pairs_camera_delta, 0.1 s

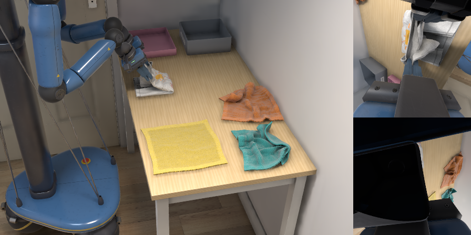R -119 -171 1911, 55 61 57, 82 -53 -22, 4. L -136 -235 1999, 55 61 57, -82 53 22, 5. Base. Camera 1093, 0 -80 -60

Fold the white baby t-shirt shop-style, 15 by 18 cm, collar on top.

R: position x=-13 y=+12 z=+6 rotation rx=+0.5 ry=+1.2 rz=-1.6 grip=+2 | L: position x=-13 y=+12 z=+6 rotation rx=+0.5 ry=+1.2 rz=-1.6 grip=+1 | base forward=+0 left=+0 turn_left=+0.0
